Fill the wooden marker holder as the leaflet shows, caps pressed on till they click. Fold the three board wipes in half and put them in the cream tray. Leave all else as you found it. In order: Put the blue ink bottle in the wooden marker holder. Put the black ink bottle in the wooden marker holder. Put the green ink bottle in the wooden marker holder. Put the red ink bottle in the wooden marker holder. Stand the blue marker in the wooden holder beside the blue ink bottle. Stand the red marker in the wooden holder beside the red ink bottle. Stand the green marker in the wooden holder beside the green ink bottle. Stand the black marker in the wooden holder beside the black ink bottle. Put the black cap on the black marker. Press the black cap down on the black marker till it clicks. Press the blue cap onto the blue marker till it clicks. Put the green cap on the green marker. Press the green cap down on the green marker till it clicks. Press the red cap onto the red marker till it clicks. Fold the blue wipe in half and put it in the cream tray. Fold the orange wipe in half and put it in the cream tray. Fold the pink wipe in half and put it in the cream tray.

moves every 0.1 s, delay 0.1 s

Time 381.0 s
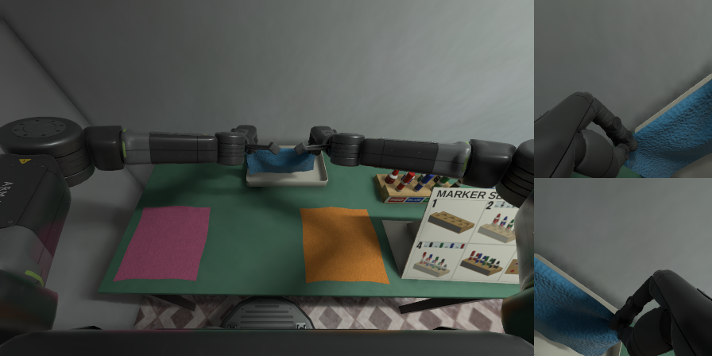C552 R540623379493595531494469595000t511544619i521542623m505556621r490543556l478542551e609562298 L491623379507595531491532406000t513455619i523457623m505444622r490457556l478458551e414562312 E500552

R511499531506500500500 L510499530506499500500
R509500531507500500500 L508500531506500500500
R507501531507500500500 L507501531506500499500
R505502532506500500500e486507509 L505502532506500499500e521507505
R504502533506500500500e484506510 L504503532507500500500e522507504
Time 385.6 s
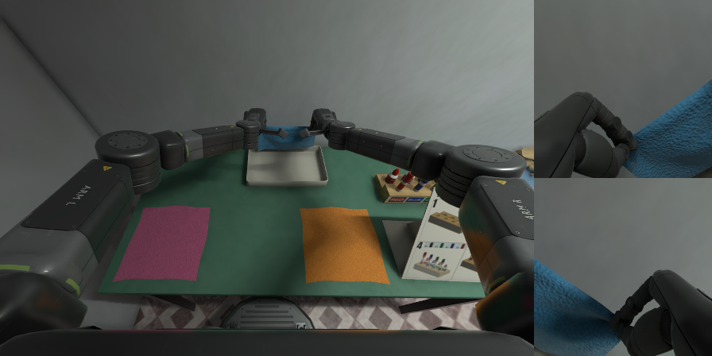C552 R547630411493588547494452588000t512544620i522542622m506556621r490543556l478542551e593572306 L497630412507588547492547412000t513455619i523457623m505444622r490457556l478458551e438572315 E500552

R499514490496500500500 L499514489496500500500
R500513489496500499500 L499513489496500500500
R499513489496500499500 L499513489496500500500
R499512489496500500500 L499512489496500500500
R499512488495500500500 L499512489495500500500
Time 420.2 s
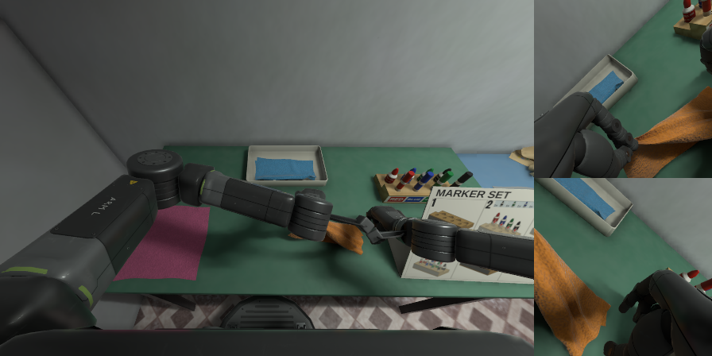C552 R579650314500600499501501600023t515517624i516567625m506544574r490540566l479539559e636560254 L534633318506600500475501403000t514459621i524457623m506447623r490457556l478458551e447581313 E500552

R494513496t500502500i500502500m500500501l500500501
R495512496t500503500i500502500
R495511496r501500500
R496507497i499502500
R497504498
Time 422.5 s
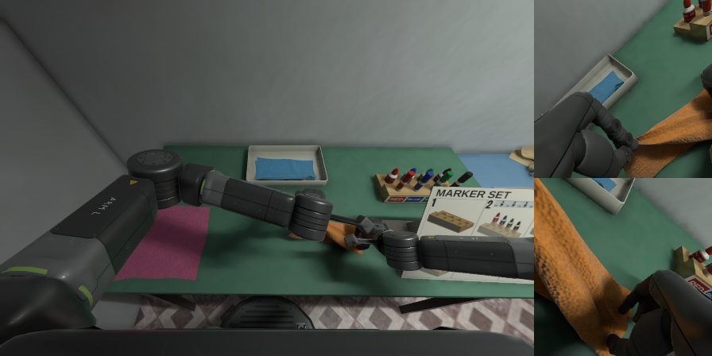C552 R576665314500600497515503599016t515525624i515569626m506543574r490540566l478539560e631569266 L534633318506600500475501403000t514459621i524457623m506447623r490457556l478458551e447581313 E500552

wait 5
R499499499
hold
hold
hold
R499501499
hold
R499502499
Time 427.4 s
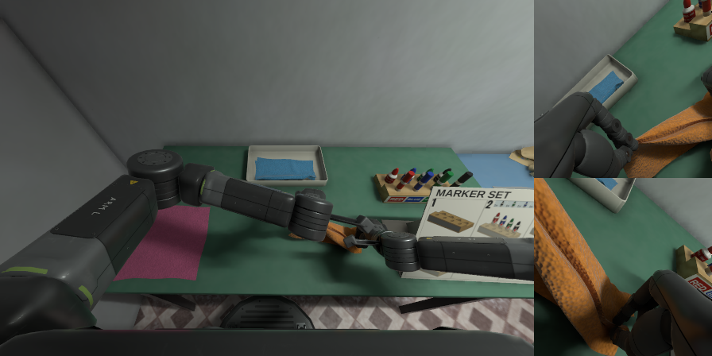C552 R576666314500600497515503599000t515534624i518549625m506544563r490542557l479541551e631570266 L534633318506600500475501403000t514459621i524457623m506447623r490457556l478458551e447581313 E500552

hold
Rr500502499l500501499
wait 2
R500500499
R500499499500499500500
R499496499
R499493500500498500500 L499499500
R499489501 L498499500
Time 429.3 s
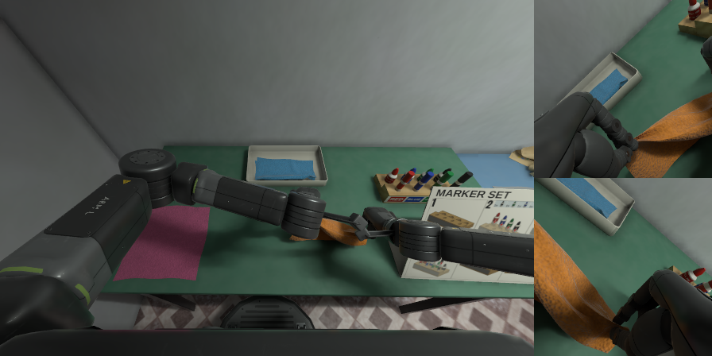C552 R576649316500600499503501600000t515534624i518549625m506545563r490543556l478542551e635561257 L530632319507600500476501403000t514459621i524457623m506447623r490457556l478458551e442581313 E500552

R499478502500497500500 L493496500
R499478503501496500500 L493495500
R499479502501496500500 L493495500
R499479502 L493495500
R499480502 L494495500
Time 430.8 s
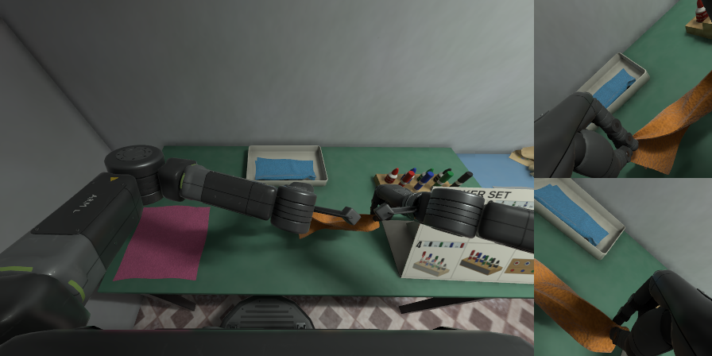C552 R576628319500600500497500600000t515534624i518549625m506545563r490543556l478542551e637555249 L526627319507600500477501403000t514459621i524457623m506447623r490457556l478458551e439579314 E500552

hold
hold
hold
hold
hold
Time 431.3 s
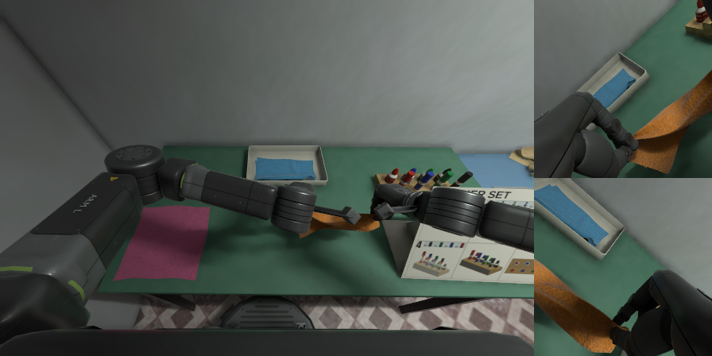C552 R576628319500600500497500600000t515534624i518549625m506545563r490543556l478542551e637555249 L526627320507600500477501403000t514459621i524457623m506447623r490457556l478458551e439579314 E500552

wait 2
R497498501 L497499502
R496498504501500500500 L496498504501500500500
R493496510 L493496509e494493502
R490495514502500500500e496499518 L490495514502500500500
R487494519503500499500e495499523 L487494519503500500500
R486493521503500499500e494498525 L486493521503500500500
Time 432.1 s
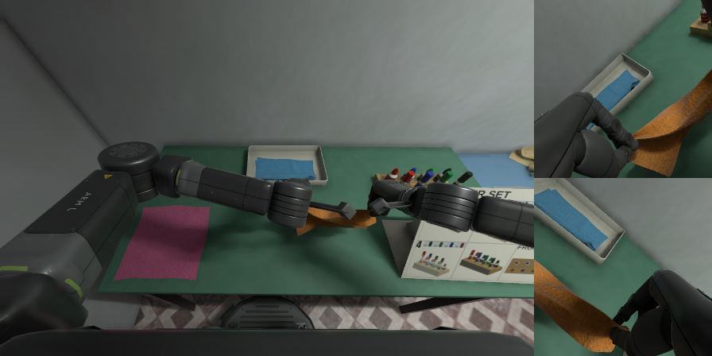C552 R573626323500600502497498600000t515534624i518549625m506545563r490543556l478542551e636555256 L523626324507600502477503403000t514459621i524457623m506447623r490457556l478458551e434576315 E500552

R485493522503500500500 L486493522503500500500
R486493522503500500500 L486493522503500500500
R486494522504500500500 L486494522503500500500
R485495521504500500500 L485495522504500500500
R485496521504500500500 L485496521504500500500
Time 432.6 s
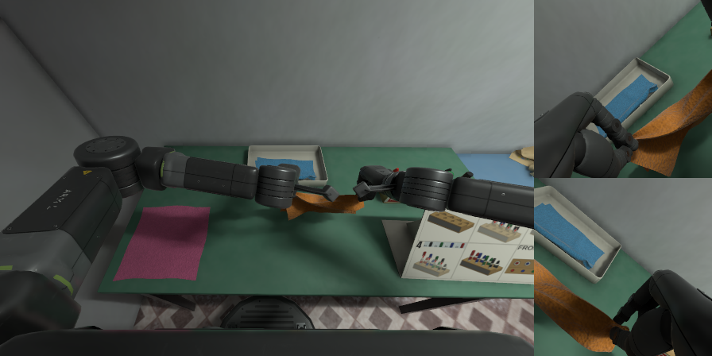C552 R567624334500600507497493600000t515534624i518549625m506545563r490543556l478542551e632555267 L517623335507600507477508403000t514459621i524457623m506447623r490457556l478458551e427573314 E500552

R485496522504500500500 L484497522504500499500
R485497522504500500500 L485497522504500499500e486493498
R485498522504500500500 L485497522504500500500
R485498521504500500500 L485497522504500500500
R485498521504500500500e488500520 L485498521504500500500
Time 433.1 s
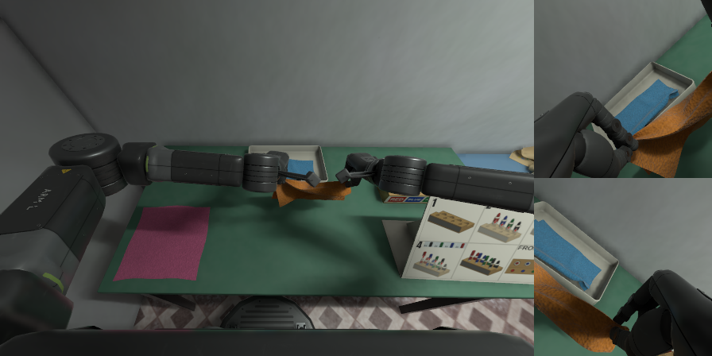C552 R560623346500599513497487599000t515534624i518549625m506545563r490543556l478542551e627557278 L510622347507599513477514404000t514459621i524457623m506446623r490457556l478458551e421570313 E500552

R485497522504500500500 L485498522504500500500
R485497523504500500500 L485498522504500500500
R486498522504500500500 L486498523504500500500
R488498522505500500500 L488498522504500499500
R490498523505500500500 L490498523505500499500
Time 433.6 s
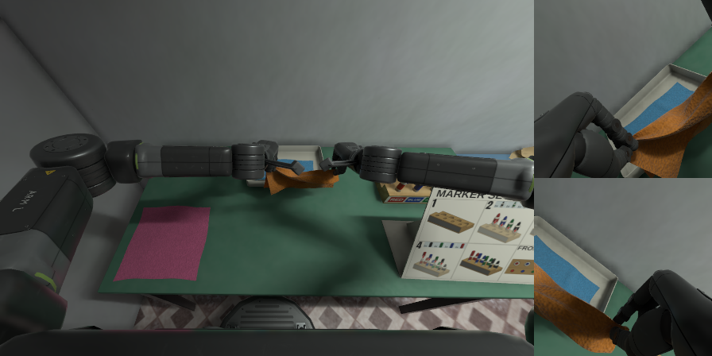C552 R553623357500598519497481598000t515534624i518549625m506545563r490543556l478542551e620558287 L504622358507598519477520405000t514459621i524457623m506446623r490457556l478458551e416570311 E500552

R491498524505500500500 L490499524505500500500e498497500
R492498525505500500500 L492499524505500500500
R493499525505500500500e488502513 L493499525505500500500
R493499525505500500500e486501514 L494499525505500500500
R493499525505500500500 L494499525505500500500
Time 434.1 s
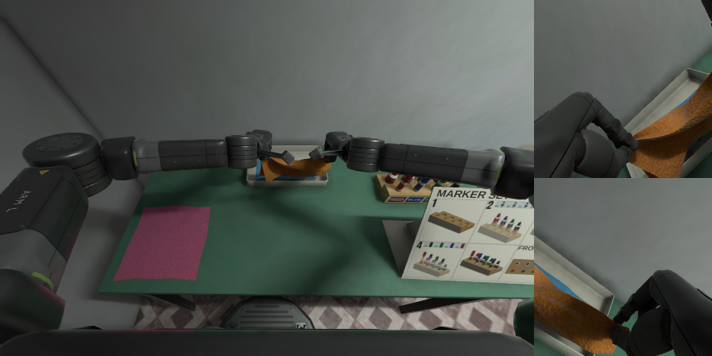C552 R550622370500596527497473596000t515534624i518549625m506545563r490543556l478542551e614559293 L500622371507596527477528407000t514459621i524457623m506446623r490457556l478458551e416569311 E500552

R493499524505500500500 L493499525505500500500
R494499524505500500500 L493499525505500500500
R494498525505500500500 L494499525505500499500
R495499525505500500500 L495499524505500499500
R496500525505500500500 L495500524504500500500e508500503
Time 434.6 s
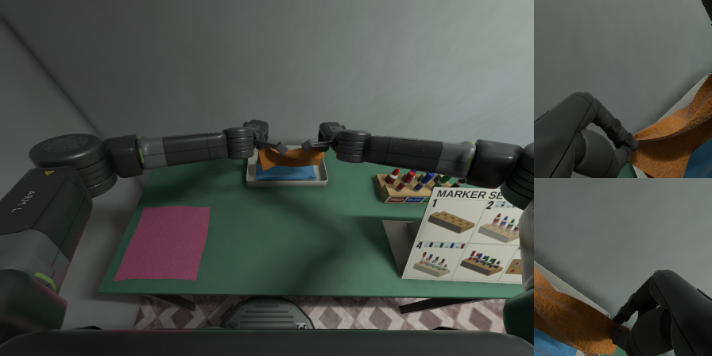C552 R547622383500594534497466594000t515534624i518549625m506545563r490543556l478542551e608562298 L497622384508594534477535409000t514459621i524457623m506446623r490457556l478458551e417571311 E500552

R496500525505500500500 L496500525504500500500e510499504
R497499526505500500500 L497500526505500500500
R498500525504500500500e485504510 L498501526505500500500
R499501525504500500500e484504510 L499501525505500500500
R499501525505500500500e483506510 L499501525504499500500
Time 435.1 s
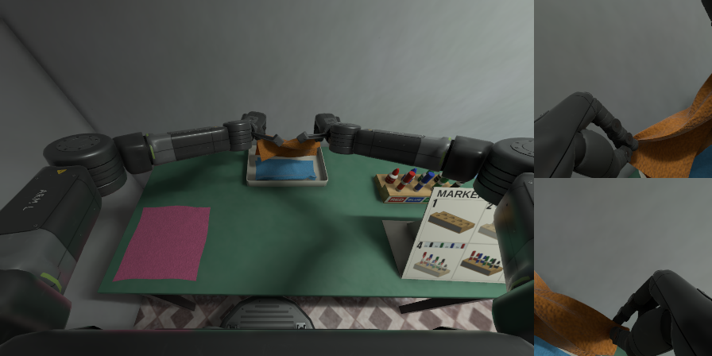C552 R546623396500592540497460591000t515534624i518549625m506545563r490543556l478542551e602565303 L496622397507591540476541412000t514459621i524457623m506446623r490457556l478458551e423571313 E500552

R500502525505500500500e483508509 L500501525504500499500
R499501525504500500500 L500500525505500499500
R500500523504500500500 L499500523505500500500
R499500520504500500500 L499500519504500500500
R500500513 L499500513
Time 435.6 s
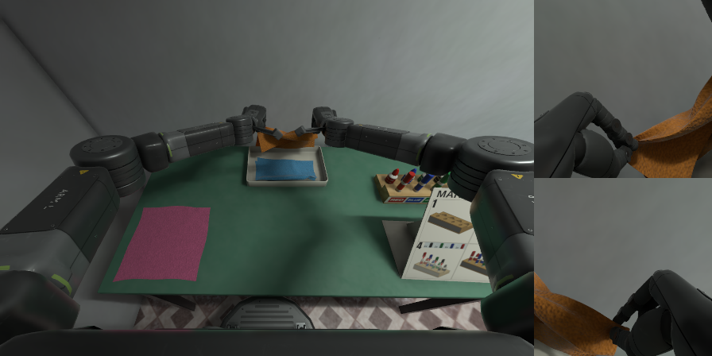C552 R546625409500589546497454589000t515534624i518549625m506545563r490543556l478542551e594568306 L496624410507588547477547415000t514459621i524457623m506446623r490457556l478458551e431573314 E500552

R499499508502500500500 L499500508502500500500
L499499503
R499499500
hold
hold
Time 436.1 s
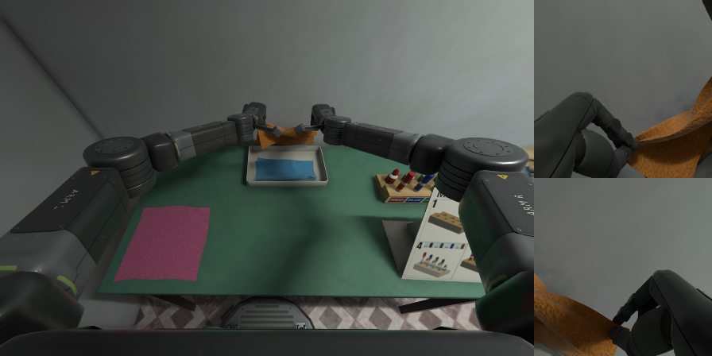C552 R546625412500588548497452588000t515534624i518549625m506545563r490543556l478542551e592569307 L496624413507587548477549416000t514459621i524457623m506446623r490457556l478458551e433574314 E500552

hold
hold
hold
hold
L500498498
hold
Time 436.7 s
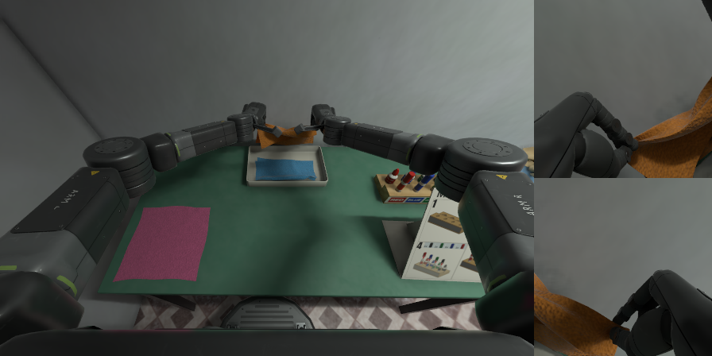C552 R546625412500588548497452588000t515534624i518549625m506545563r490543556l478542551e592569307 L496624413507587548477549416000t514459621i524457623m506446623r490457556l478458551e433574314 E500552

hold
L499499499
hold
hold
hold
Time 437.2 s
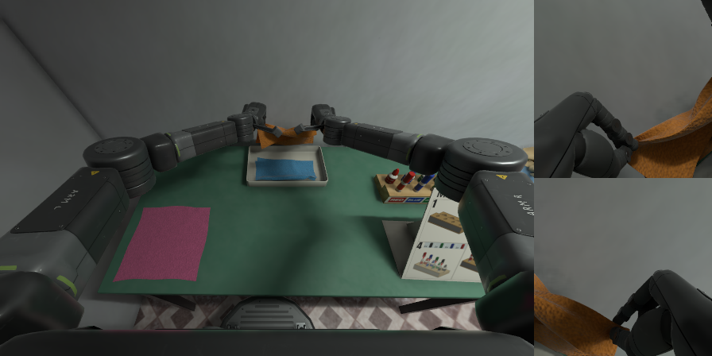C552 R546625412500588548497452588000t515534624i518549625m506545563r490543556l478542551e592569307 L496624413507587548477549416000t514459621i524457623m506446623r490457556l478458551e433574314 E500552

hold
hold
hold
hold
hold
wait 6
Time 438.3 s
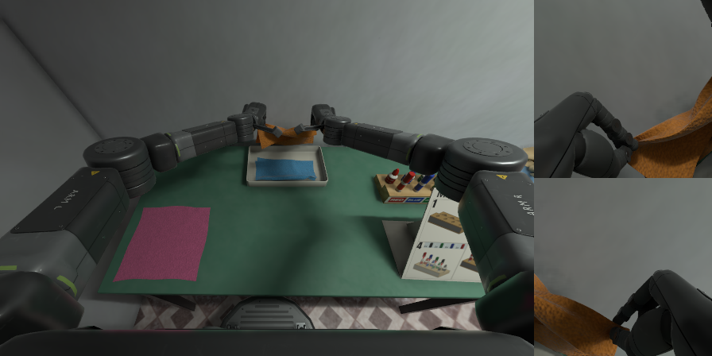C552 R546625412500588548497452588000t515534624i518549625m506545563r490543556l478542551e592569307 L496624413507587548477549416000t514459621i524457623m506447623r490457556l478458551e433574314 E500552

hold
hold
hold
hold
hold
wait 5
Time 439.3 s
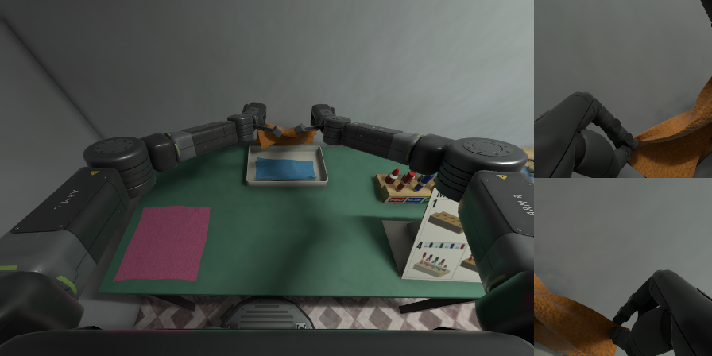C552 R546625412500588548497452588000t515534624i518549625m506545563r490543556l478542551e592569307 L496624413507587548477549416000t514459621i524457623m506447623r490457556l478458551e433574314 E500552

hold
hold
hold
hold
hold
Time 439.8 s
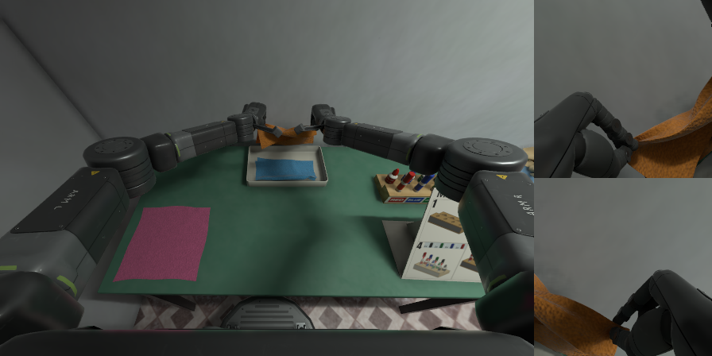C552 R546625412500588548497452588000t515534624i518549625m506545563r490543556l478542551e592569307 L496624413507587548477549416000t514459621i524457623m506447623r490457556l478458551e433574314 E500552

hold
hold
hold
hold
hold
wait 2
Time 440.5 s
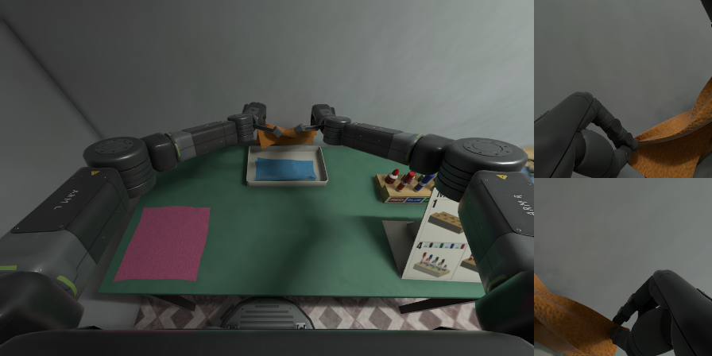C552 R546625412500588548497452588000t515534624i518549625m506545563r490543556l478542551e592569307 L496624413507587548477549416000t514459621i524457623m506447623r490457556l478458551e433574314 E500552

hold
hold
hold
hold
hold
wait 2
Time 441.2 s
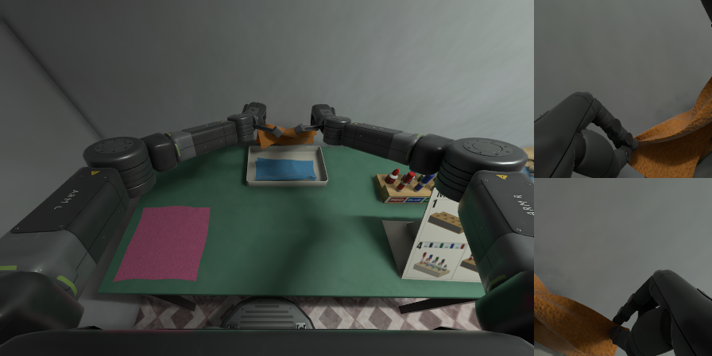C552 R546625412500588548497452588000t515534624i518549625m506545563r490543556l478542551e592569307 L496624413507587548477549416000t514459621i524457623m506447623r490457556l478458551e433574314 E500552

hold
hold
hold
hold
hold
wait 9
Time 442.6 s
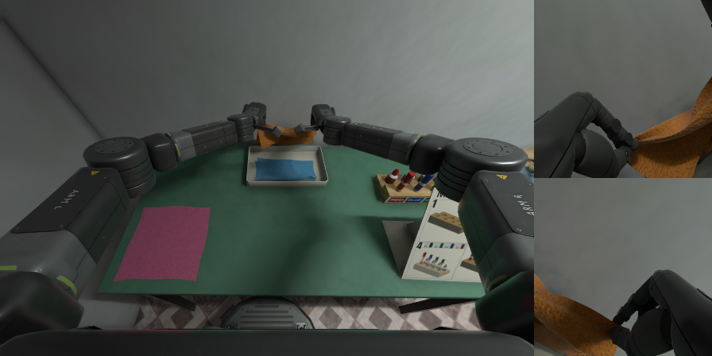C552 R546625412500588548497452588000t515534624i518549625m506545563r490543556l478542551e592569307 L496624413507587548477549416000t514459621i524457623m506447623r490457556l478458551e433574314 E500552

hold
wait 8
R500498497 L499498496499500500500
R500498494499500500500 L499498494
R500498489498500500500 L499498489498500500500
R499498485497500500500 L500498485497500500500
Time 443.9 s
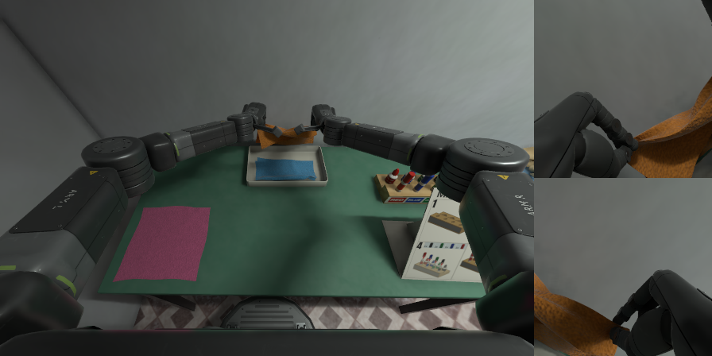C552 R546625411500588548497452588000t515534624i518549625m506545563r490543556l478542551e594569306 L496624412507588548477548415000t514459621i524457623m506447623r490457556l478458551e431574314 E500552

R500498481497501500500 L499498481497500500500
R499497479496500499500e510491497 L499498479496500500500e487494499
R500498478496500499500e511490496 L499498477496500500500e487494499
R499498477495500500500 L499497477496500500500e488494499
R500498477495500500500 L500497477496500500500e489496498
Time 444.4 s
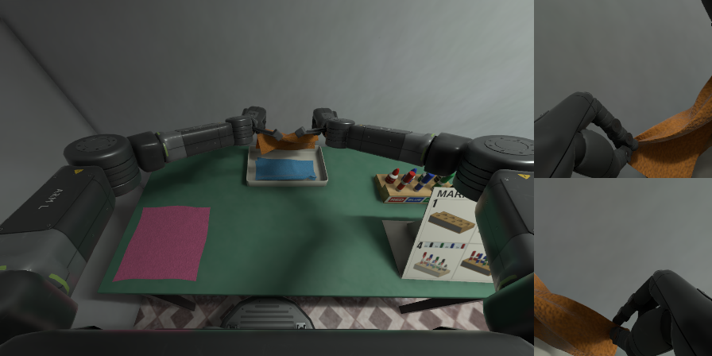C552 R546624402501591542497458591000t515534624i518549625m506545563r490543556l478542551e599565304 L496623402507590542477543413000t513459621i524457623m506447623r490457556l478458551e425571313 E500552

R499497478496500500500 L500498478495500500500e490496498
R500498478496500500500 L499499478495500500500e492496499
R499498478496500500500 L499499478495500500500
R500498478495500500500 L499499478496500500500
R499499478495500500500 L499499478496500500500
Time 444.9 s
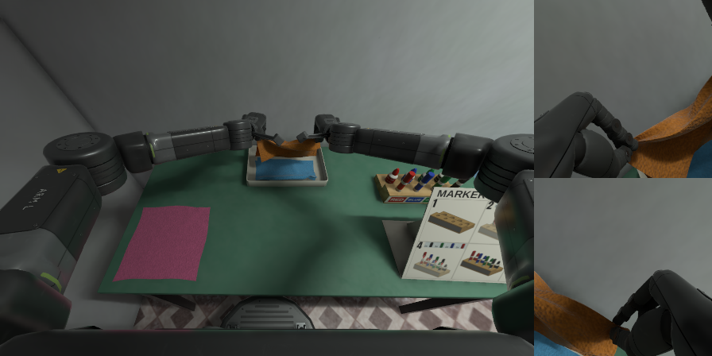C552 R546624391500593536497464593000t515534624i518549625m506545563r490543556l478542551e604563301 L496623392507593535477536410000t513459621i524457623m506447623r490457556l478458551e420570312 E500552

R499500477495500500500 L500499477495500500500
R499500477496500500500 L500500477495500500500
R499500478496500500500 L499500478495500500500
R500501478495500500500 L499501478496500500500e493497498
R499501478495500500500 L499501478496500500500e495496499
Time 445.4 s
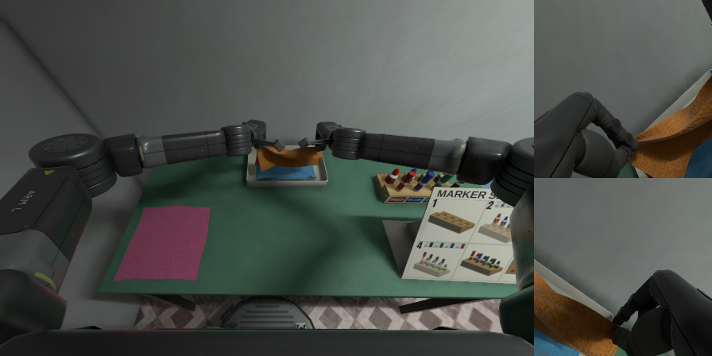C552 R546624381500596529497471596000t515534624i518549625m506545563r490543556l478542551e609562298 L496624381507596528477529407000t513459621i524457623m506447623r490457556l478458551e416569311 E500552

R500501478495500500500 L499501478495500500500
R499500478496500500500e506493496 L500500478495500500500
R500500478495500500500e504494497 L500500478495500500500
R499500478495500500500 L500501478496500500500
R499501478495500500500 L499501478496500500500
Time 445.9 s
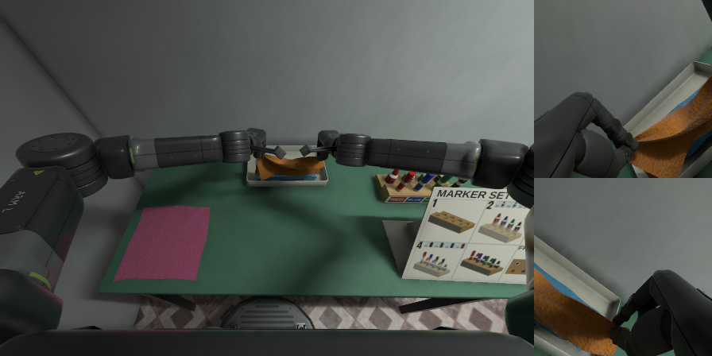C552 R546625370500598521497479598000t515534624i518549625m506545563r490543556l478542551e612559296 L496624371507597521477522405000t513459621i524458623m506447623r490457556l478458551e413568310 E500552

R499503478496500500500 L499503478495500500500
R499504479496500500500 L499504479495501500500
R499507480496500499500 L499507480496500500500
R499509481496500499500 L499509481496500500500
R500511481496500500500 L500511481496500500500e499503499
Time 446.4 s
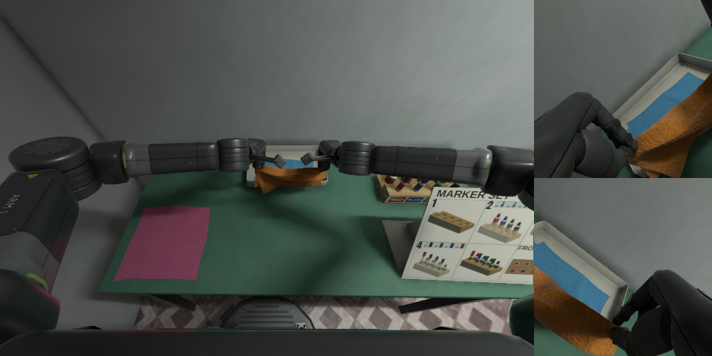C552 R546628360500599514497486599000t515534624i518549625m506545563r490543556l478542551e614561293 L496627360507599514477516404000t513459621i524458623m506447623r490457556l478458551e411570308 E500552

R500511482496500500500 L500512482496500500500
R500512482496500500500e502501498 L500512482496500500500
R499512482496499500500 L499512482496500500500
R499512483496500500500 L499513483497500500500
R499514484496500500500 L499514484497500500500
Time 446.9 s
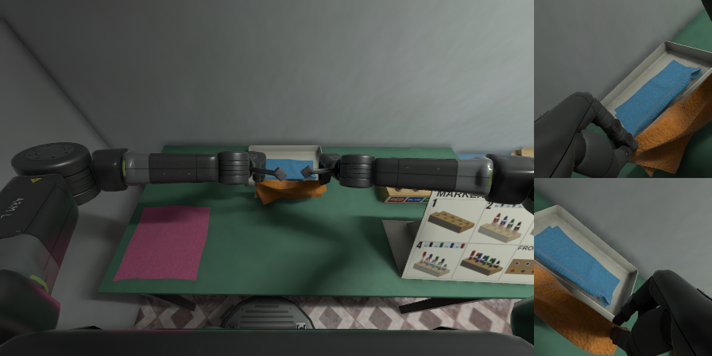C552 R546634351500600508497492600000t515534624i518549625m506545563r490543556l478542551e615562292 L496633352507599508477509403000t513459621i524458623m506447623r490457556l478458551e410573307 E500552

R499515485497500500500 L500515485496500500500
R500516487497500500500 L500516487496500500500
R500517488497500500500 L500517488497500500500
R500517489497500500500 L499518489497500500500
R499517488497500500500 L499518488e501507498
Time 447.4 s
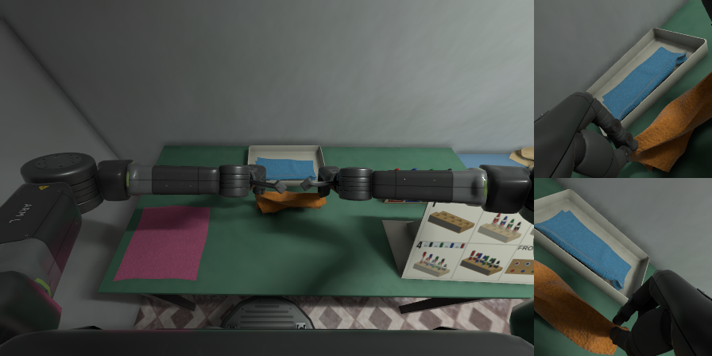C552 R546642345500600502497498600000t515534624i518549625m506545563r490543556l478542551e615566291 L496642345507600502477504403000t513459621i524458623m506447623r490457556l478458551e410578306 E500552

R499516487 L499517487
R499516485 L500515485499500500500
R499515484e500507498 L500514484
R499514483 L500514483
R499513483 L499514483
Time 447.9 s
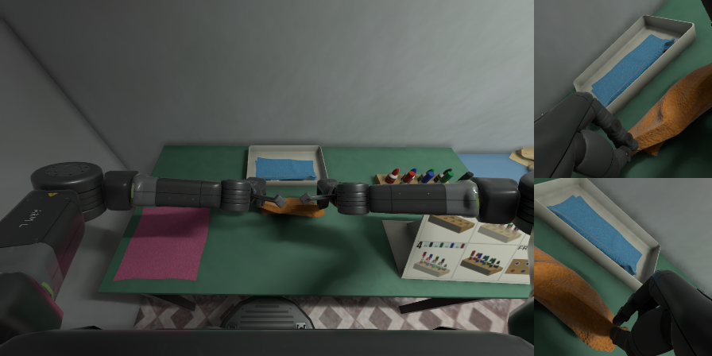C552 R546651338500600500497500600000t515534624i518549625m506545563r490543556l478542551e615570290 L496650339507600500477501403000t513459621i524458623m506447623r490457556l478458551e410582304 E500552

R500513482 L499514482
R500513482 L499513482
R500512482 L499512481
R499512481 L499512481
R499512481 L499512481
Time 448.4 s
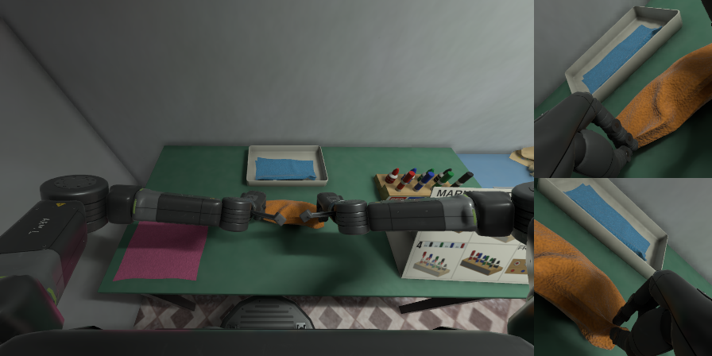C552 R546657330500600500497500600000t515534624i518549625m506545563r490543556l478542551e616575287 L496657330507600500477501403000t513459621i524458623m506447623r490457556l478458551e410588301 E500552

R499511481 L500512482e500508495
R500510482 L500510483e501507496
R500509484 L500508485
R500507489 L499506488
R499504493 L499504493
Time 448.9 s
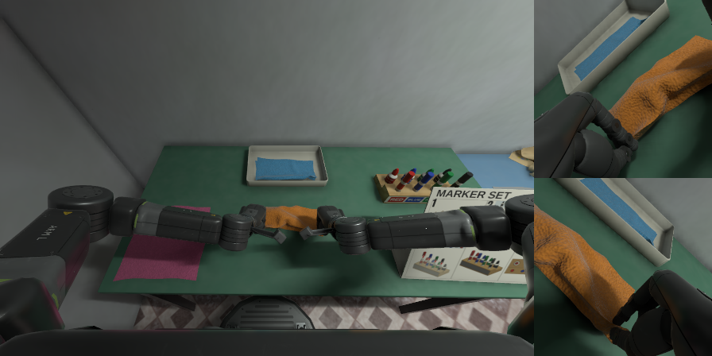C552 R546663322500600500497500600000t515534624i518549625m506545563r490543556l478542551e616579285 L496662323507600500477501403000t513459621i524458623m506447623r490457556l478458551e410592299 E500552

L499502496
R499499498
hold
R500499499
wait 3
L500499500
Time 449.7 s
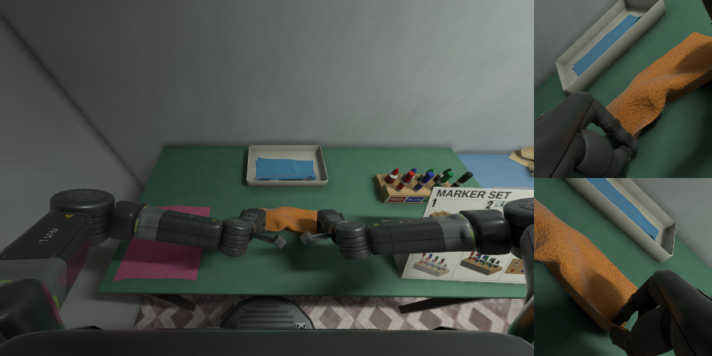C552 R546664321500600500497500600000t515534624i518549625m506545563r490543556l478542551e616580284 L496663321507600500477501403000t513459621i524458623m506447623r490457556l478458551e410593298 E500552

hold
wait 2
Li496506497
hold
hold
Li499508496
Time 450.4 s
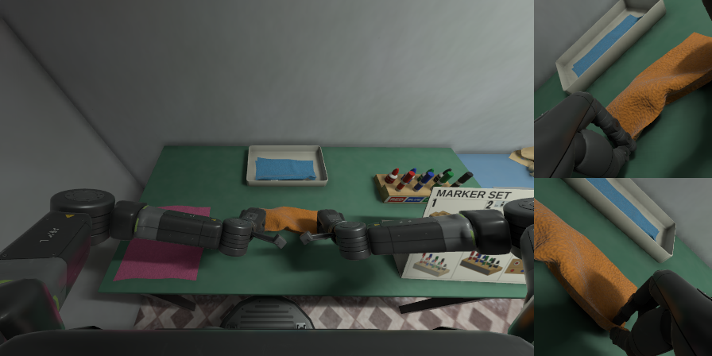C552 R546664321500600500497500600000t515534624i518549625m506545563r490543556l478542551e616580284 L496663322507600500477501403000t510457620i519457623m505448622r490457556l478458551e410593298 E500552

Rt502519494i503482492 Lt507489496i500507496m500503498
Rt501509497i500495497m500500504r500499502l501499503 Lt505502501i502497501m501493501r500500503l501501502
R499499498t501495500i499513501m500500507r500498507l501498507 L499499498t504520504i505472504m501480503r500501504l500501503
R499499496t501488500i498522500m500501508r500498506l500498505 L499499497t503529504i503466504m501480503r500502508l500501505
R499498495t500485501i498523500m500499504l500499503 L500499495m500480502r500501504l500501504
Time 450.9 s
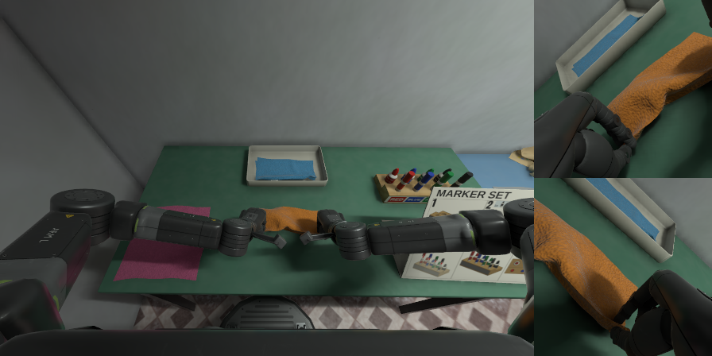C552 R546664320500600500497500600005t515531624i516559625m506545569r490541561l479540556e616580284 L496663321507600500477501403021t514471624i525438626m506432625r490459560l478459554e410593298 E500552

R500498494t500490501i499514500m500500502r500500502l500500502e500498501 L500499494i499483499
R500498494t500497500i500504500m500500502r500500502 L500498493r500500502l500500502
R500499494i500499500m500500502r500500502 L499498493l500500502
R499498494m500500502r500500502l500500502 L499498493m500499500
R499498494r500500502 L499499494r500500502
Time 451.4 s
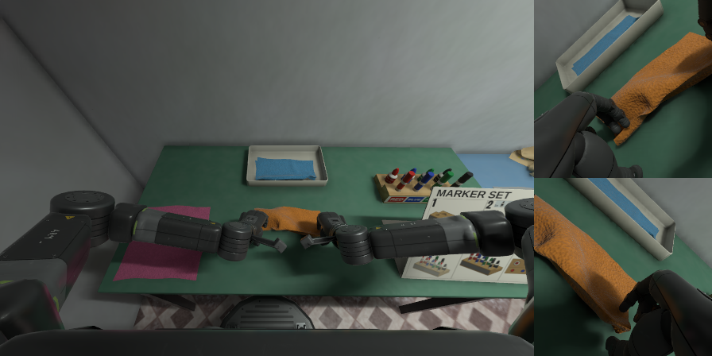C552 R546663318500600500497500600021t515522624i515572625m506544572r490541564l478539558e617579284 L496663319507600500477501403050t514486624i524421625m506421625r490459564l478460558e410593298 E500552

R499497495m500500502 L500498495
R500496496r500499501 L500496496l501501501
R500495497m500499501 L500494497
R499494498 L499494499r500501500
R499493499 L499494499
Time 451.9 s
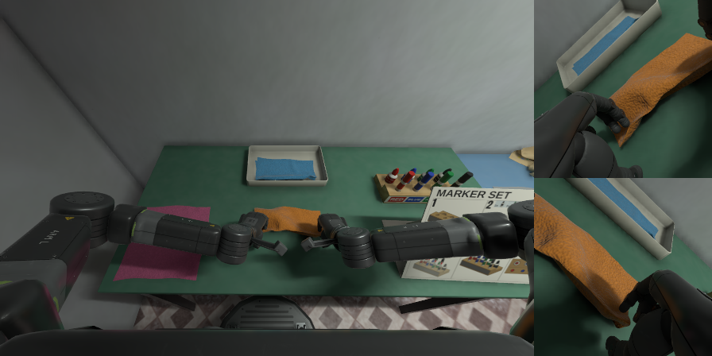C552 R546662316500600500497500600020t515522624i515572625m506543574r490540566l478539559e618579283 L496661317507600500477501403050t514486625i524421625m506421625r490459566l479461559e409594298 E500552

R499493499 L499494499
R500493499 L500493499
R500493499 L500493499e499494504
R500493499 L499493499
R499494499 L499493499
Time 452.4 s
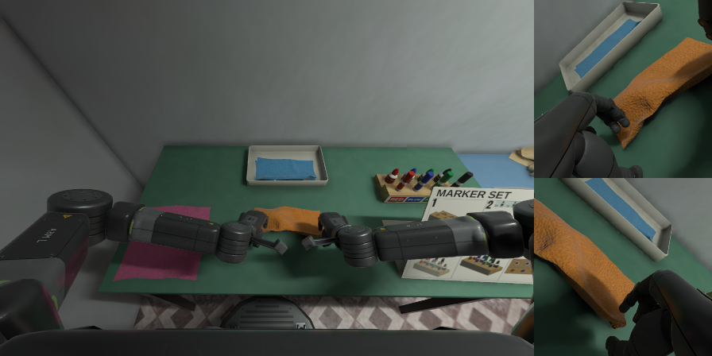C552 R546659316500600500497500600020t515522624i515572625m506543574r490540566l478539559e618578283 L496658317507600500477501403050t514486625i524421625m506421625r490460566l479461559e409592299 E500552

R499494499 L499494499
R499493499 L500494499
R500493499 L500494499
R499494499 L500494499
R499495499 L499495499
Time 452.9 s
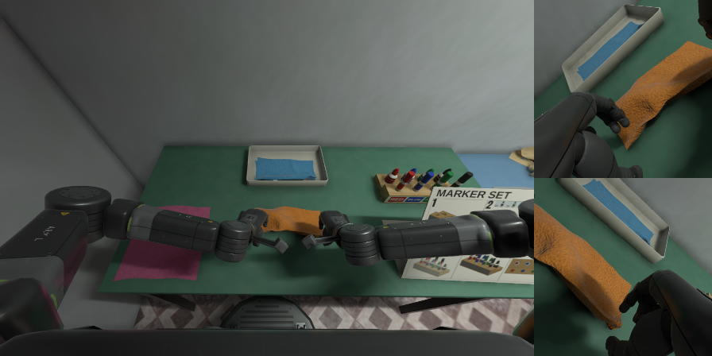C552 R546656316500600500497500600020t515522624i515572625m506543574r490540566l478539559e619577283 L496656317507600500477501403050t514486625i524421625m506421625r490460566l479461559e409591299 E500552

L499496499
R500497500
R500498500
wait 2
L499499500i500499500
Lt501504500i499493501m499509496
Lt500513501i496484501m499526483
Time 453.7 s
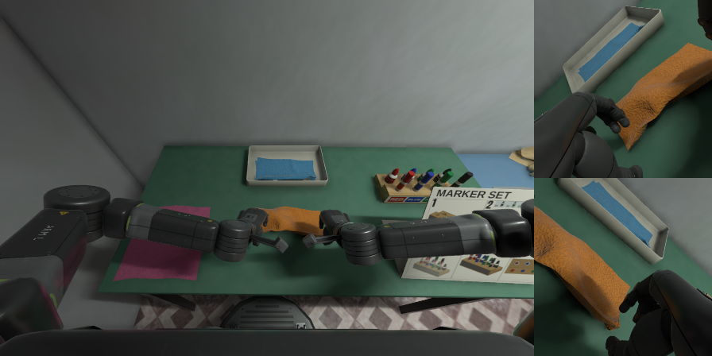C552 R546655316500600500497500600020t515522624i515572625m506543574r490540566l478539559e619576283 L496655317507600500477501403050t514486625i524421625m506421625r490460566l479461559e409590299 E500552

Lt500522500i494478500m499534463
Lt500522498i494481498m500525457
Li495489497m501509471
Lm501503487
Lm501501494
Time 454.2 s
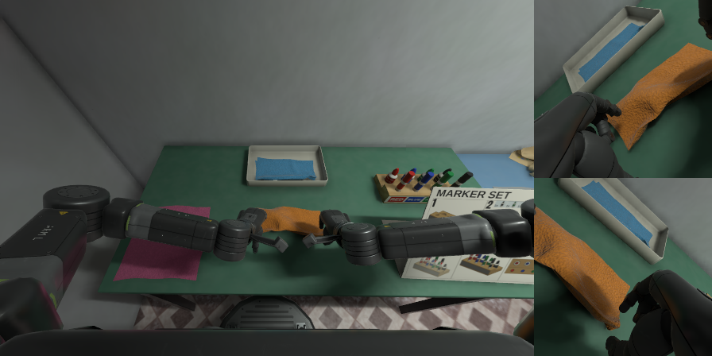C552 R546655316500600500497500600020t515522624i515572625m506543574r490540566l478539559e619576283 L496655317507600500477501403070t515511623i516397625m506455580r490460566l479461559e409590299 E500552

Lm500501495
hold
hold
hold
R499499500t500501500i500499500 L499499500t500493501i500501500
R500499502t500502500i500498500 L499499502t500487501i500507500
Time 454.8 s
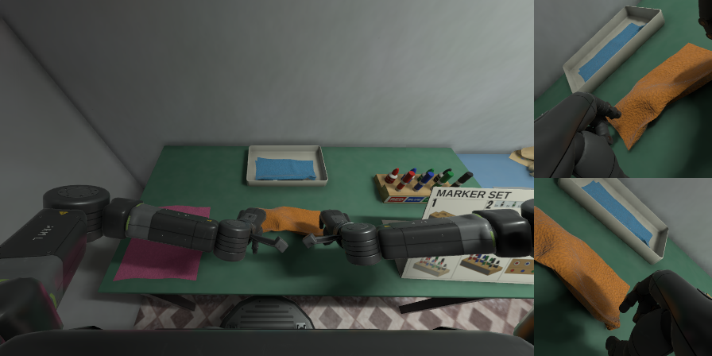C552 R546655316500600500497500600020t515522624i515571625m506543574r490540566l478539559e619576283 L496655317507600500477501403068t515511623i515400625m506456574r490460566l479461559e409590299 E500552

R500499505500500501500t501509499i501492499m500500498r500500498l501500498 L499499505500499500500t500484501i500510500
R500499507t500500501i500499500m500501500r500500501l501500500 L498499507t500486500
R500499509500501501500t500507499i500493499m500500499r500500499l501500499 L498499509500498499500t500487500i500508499
R501498510500501501500t499497501i499503501m500500501r500500501l500500501 L497499510500497499500t500486500i500511500
R501498511500501502500e500495502 L497499510500497500500t500486500i500512500
